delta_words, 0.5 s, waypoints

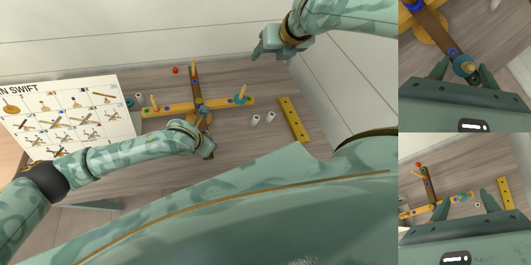R 204 321 427, -3 86 50, 100 1 5, 68. L 24 517 240, 33 87 38, 75 0 -66, 68. Base. Camera 638, 0 89 47, 100 0 0

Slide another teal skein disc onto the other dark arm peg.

R right 0 L up 27 tipaway 0 B500500500
